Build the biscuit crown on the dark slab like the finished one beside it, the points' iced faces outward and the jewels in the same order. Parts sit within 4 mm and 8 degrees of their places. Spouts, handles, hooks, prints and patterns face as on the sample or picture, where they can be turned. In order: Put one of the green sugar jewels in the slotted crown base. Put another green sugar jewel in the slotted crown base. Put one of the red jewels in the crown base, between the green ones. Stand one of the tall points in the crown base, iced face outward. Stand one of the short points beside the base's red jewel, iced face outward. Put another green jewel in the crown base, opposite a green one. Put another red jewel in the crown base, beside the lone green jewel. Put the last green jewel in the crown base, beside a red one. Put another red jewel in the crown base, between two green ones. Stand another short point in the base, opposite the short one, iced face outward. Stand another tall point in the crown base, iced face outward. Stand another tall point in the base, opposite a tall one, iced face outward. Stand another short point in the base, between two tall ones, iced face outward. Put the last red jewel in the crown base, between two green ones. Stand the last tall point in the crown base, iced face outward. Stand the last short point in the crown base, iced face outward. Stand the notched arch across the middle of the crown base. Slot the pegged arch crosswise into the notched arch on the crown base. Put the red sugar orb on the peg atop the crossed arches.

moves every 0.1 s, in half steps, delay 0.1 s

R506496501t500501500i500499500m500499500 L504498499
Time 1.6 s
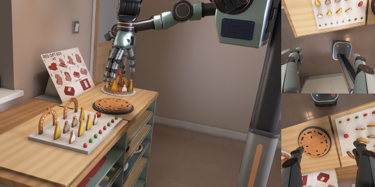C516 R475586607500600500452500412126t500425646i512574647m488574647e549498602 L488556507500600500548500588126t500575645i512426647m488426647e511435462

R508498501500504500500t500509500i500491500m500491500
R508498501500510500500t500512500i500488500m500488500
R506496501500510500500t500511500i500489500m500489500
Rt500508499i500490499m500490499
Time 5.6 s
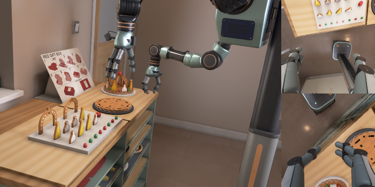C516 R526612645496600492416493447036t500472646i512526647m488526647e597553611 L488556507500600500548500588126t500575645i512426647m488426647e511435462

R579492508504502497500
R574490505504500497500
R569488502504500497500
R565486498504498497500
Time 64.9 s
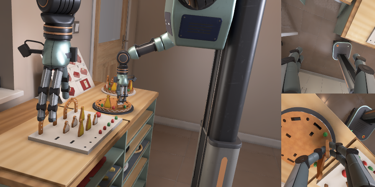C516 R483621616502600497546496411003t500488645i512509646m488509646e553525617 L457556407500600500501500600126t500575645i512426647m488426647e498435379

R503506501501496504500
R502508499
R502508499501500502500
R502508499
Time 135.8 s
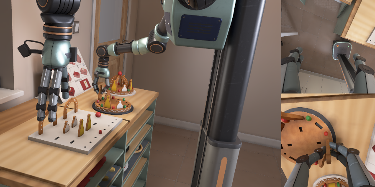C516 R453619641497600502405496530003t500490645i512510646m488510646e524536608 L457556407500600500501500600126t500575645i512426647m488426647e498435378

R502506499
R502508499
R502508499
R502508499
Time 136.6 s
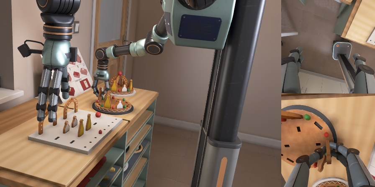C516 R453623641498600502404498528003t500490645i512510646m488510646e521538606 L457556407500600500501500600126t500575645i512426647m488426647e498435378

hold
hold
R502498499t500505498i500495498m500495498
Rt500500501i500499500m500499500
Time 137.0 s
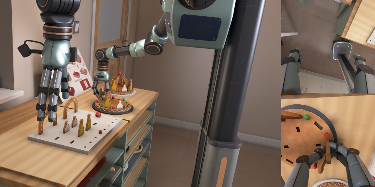C516 R453624641498600502404498528003t500490645i512510646m488510646e521538606 L457556407500600500501500600126t500575645i512426647m488426647e498435378

Rt500498500i500502500m500502500
Rt500497500i500503500m500503500
R502498499t500497499i500504500m500504500
Rt500492500i500508500m500508500
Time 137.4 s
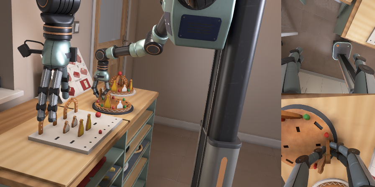C516 R453624641498600502404498528007t500488646i512512647m488512646e521538606 L457556407500600500501500600126t500575645i512426647m488426647e498435378

R502488499t500487500i500513500m500513500
R501476497t500488500m500511500
R503454497
R503438490
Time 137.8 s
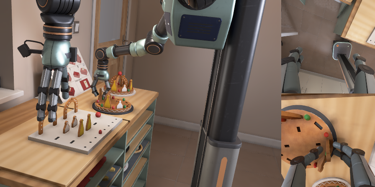C516 R453622641498600502404498528029t500476646i512522647m488523646e522537606 L457556407500600500501500600126t500575645i512426647m488426647e498435378

R503432469
R502440444
R502456414
R502474397
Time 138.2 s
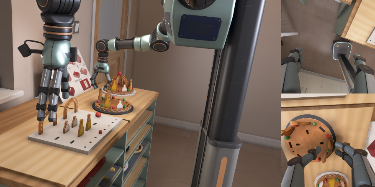C516 R453610635498600502404497528035t500473645i512526647m488526646e529534612 L457556407500600500501500600126t500575645i512426647m488426647e498435378

R503488382
R502494380
R502496380497500499500
R503496382
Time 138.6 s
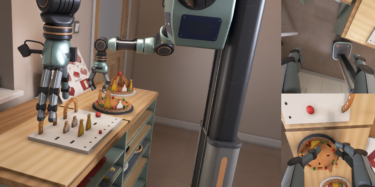C516 R453606612498600502404497528035t500473645i512526647m488526646e533539607 L457556407500600500501500600126t500575645i512426647m488426647e498435379

R503498382
R503500383499500498500
R501498382
R500498380
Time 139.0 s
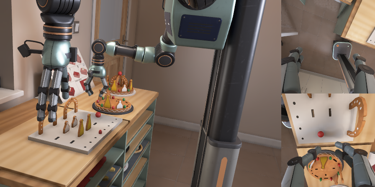C516 R453606588499600501404498528035t500473645i512526647m488526646e534551591 L457556407500600500501500600126t500575645i512426647m488426647e498435379

R503498382497500499500
R504502385
R504508390
R503514394
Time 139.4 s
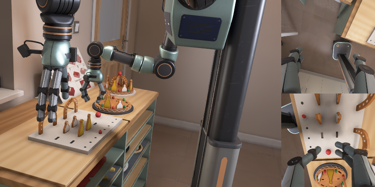C516 R453606564499600500404499529035t500473645i512526647m488526646e532559566 L457556407500600500501500600126t500575645i512426647m488426647e498435379

R503516418
R503518445
R501516474
R502510493
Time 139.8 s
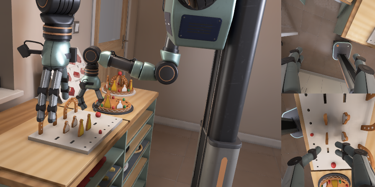C516 R453609546500600500404500529035t500473645i512526647m488526646e533560545 L457556407500600500501500600126t500575645i512426647m488426647e498435379

hold
hold
R501498502500502500500
hold
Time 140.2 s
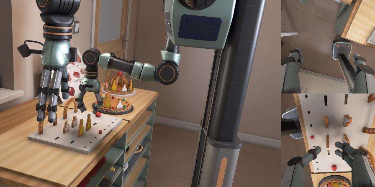C516 R453611545500600500404500528035t500473645i512526647m488526646e533560543 L457556407500600500501500600126t500575645i512426647m488426647e498435379

hold
hold
hold
hold
R503500503
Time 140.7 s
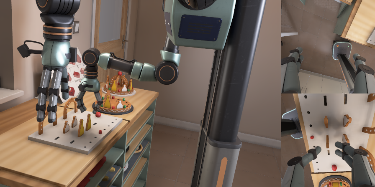C516 R453611545500600500404500529035t500473645i512526647m488526646e533560543 L457556407500600500501500600126t500575645i512426647m488426647e498435379

hold
R501500504
hold
hold
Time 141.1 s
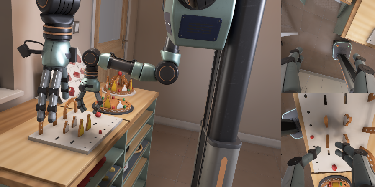C516 R453611545500600500404500529035t500473645i512526647m488526646e533560544 L457556407500600500501500600126t500575645i512426647m488426647e498435379

R503498501
R503504501t500505500i500495500m500495500
R504514500
R504530500i500495500
R503546501t500505500i500495500m500495500
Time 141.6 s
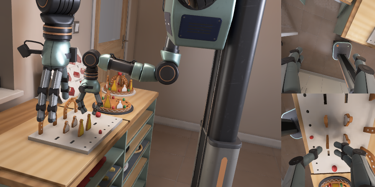C516 R453613545500600500404500529028t500477645i512522647m488522646e533560544 L457556407500600500501500600126t500575645i512426647m488426647e498435379

R502552499t500505500i500495500m500495500
R502550499i500495500
R503536501t500505500i500495500m500495500
R501522502t500505500i500495500m500495500
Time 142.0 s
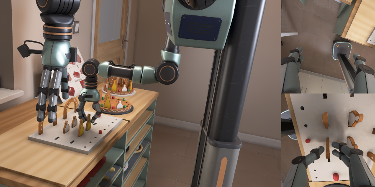C516 R453624545500600500404500529018t500482645i512517647m488517646e533560544 L457556407500600500501500600126t500575645i512426647m488426647e498435379

Ri500495500
R503500501t500505500i500495500m500495500
Rt500505500i500495500m500495500
Ri500495500m500495500
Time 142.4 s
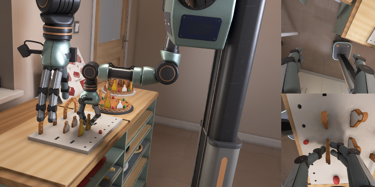C516 R453625545500600500404500529007t500487645i512511647m488512647e533560545 L457556407500600500501500600126t500575645i512426647m488426647e498435379

Rt500501500i500499500m500499500
Rt500504498i500496498m500497498
R501496502t500509496i500493497m500494497
R501488502t500512494i500491496m500491496
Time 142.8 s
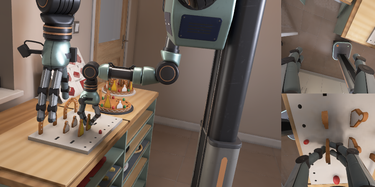C516 R453625545500600500404500529005t500488646i512510647m488511647e533560545 L457556407500600500501500600126t500575645i512426647m488426647e498435379

R501468502
R501446504500498500500t500511495i500491496
R500428513500494500500
R499418526497488499500
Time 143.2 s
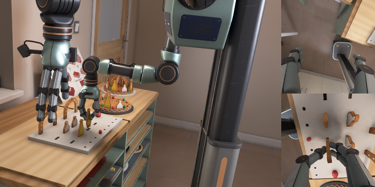C516 R453618546500600500404500528003t500490645i512509647m488510646e533560545 L457556407500600500501500600126t500575645i512426647m488426647e498435379

R497416548497478499500
R495422572500468500500
R496440591500462500500
R503462604498460501500
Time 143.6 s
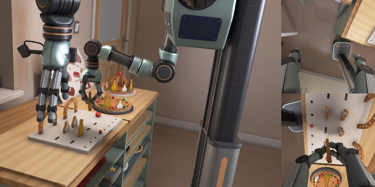C516 R452601556500600500401500511003t500490645i512509647m488510646e531561555 L457556407500600500501500600126t500575645i512426647m488426647e498435379

R510480612498460501500
R516492616500460500500
R516498618500460500500
R516500616498460501500
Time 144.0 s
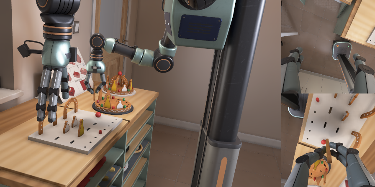C516 R454598579500600499402500482003t500490645i512509647m488510646e532554583 L457556407500600500501500600126t500575645i512426647m488426647e498435378

R518498617498460501500
R522498616498460501500
R528498614499460503500
R533498611501460502500
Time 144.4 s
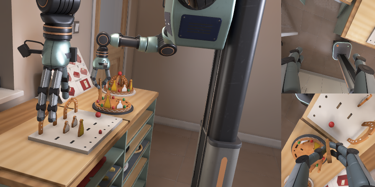C516 R457598603500600498411499455003t500490645i512509647m488510646e536538608 L457556407500600500501500600126t500575645i512426647m488426647e498435378

R540498613501458502500
R541498611499458503500
R541500609499460503500
R541502609501460502500
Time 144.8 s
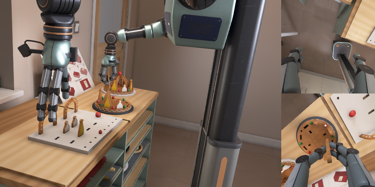C516 R465598626499600497427497431003t500490645i512509647m488510646e541517623 L457556407500600500501500600126t500575645i512426647m488426647e498435378

R541514598500460500500
R541534587500458500500
R540556573501460502500
R540572562501460502500
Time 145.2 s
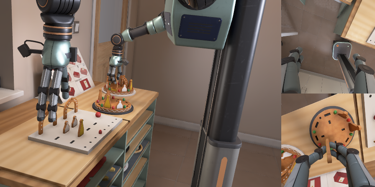C516 R473603646499600496450497413003t500490645i512509647m488510646e541508627 L457556407500600500501500600126t500575645i512426647m488426647e498435379

R533570543501468502500
R525560527501476502500
R515540516503484501500
R507520506
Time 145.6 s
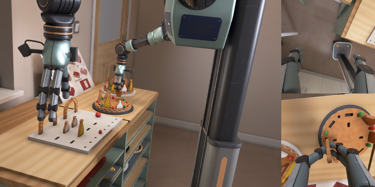C516 R479617655499600496469495405003t500490645i512509647m488510646e540521621 L457556407500600500501500600126t500575645i512426647m488426647e498435379

R502506499
hold
hold
hold
hold
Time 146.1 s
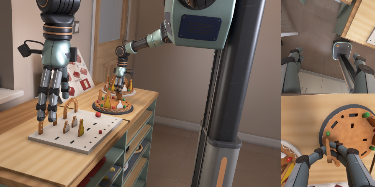C516 R479619655499600497470496405003t500490645i512509647m488510646e540524620 L457556407500600500501500600126t500575645i512426647m488426647e498435379

hold
R502496495
hold
hold
R502496499
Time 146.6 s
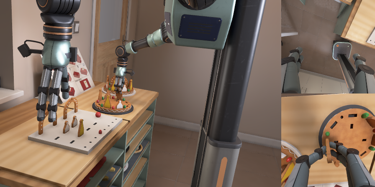C516 R479619655499600497470497405003t500490645i512509647m488510646e540523620 L457556407500600500501500600126t500575645i512426647m488426647e498435379

hold
R502498499498500501500
R502500499496502501500
R503502501496504501500
R503502501496504501500
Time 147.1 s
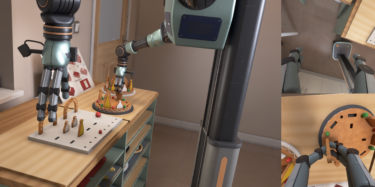C516 R479619655498600495469495405003t500490645i512509647m488510646e540523620 L457556407500600500501500600126t500575645i512426647m488426647e498435379

R502502499
R502504499
R502506499
R502506499
